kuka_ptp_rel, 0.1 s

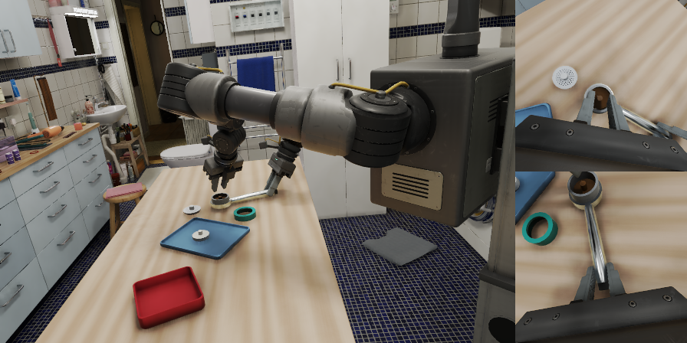R joints 72 10 -73 76 -65 -17 -103, 611 40 18, 22 48 -85, 91 -41 0, 21. L joints 104 25 -120 94 -50 -17 -29, 671 191 72, 52 -6 -85, -11 -99 0, 23. Torso joints 718. Base. Camera -274 780 506, 74 -58 -34, -65 -76 -10

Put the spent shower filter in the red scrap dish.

R: PTP_REL {A1 0.01, A2 -0.04, A3 -0.01, A4 -0.10, A5 0.01, A6 0.03, A7 -0.04}
R: GRIP(15.5)
L: PTP_REL {A1 -0.55, A2 -0.19, A3 -0.10, A4 -0.52, A5 0.39, A6 -0.19, A7 -0.33}
L: GRIP(18.5)
